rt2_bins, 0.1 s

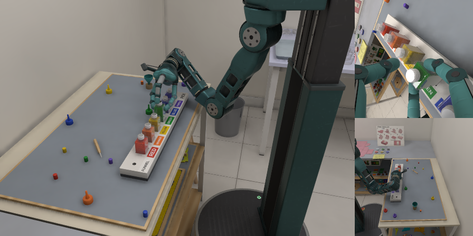R 409 -32 112, 22 74 -63, -18 -61 -77, 41, tips 0 -34 152, 23 13 158, -22 13 158. Base. Camera 350 1000 706, 0 -84 -54, -100 1 -1

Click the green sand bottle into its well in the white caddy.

0 128 128 123 128 128 128 211 128 128 128 128 128 128 128 128 128 128 128 128
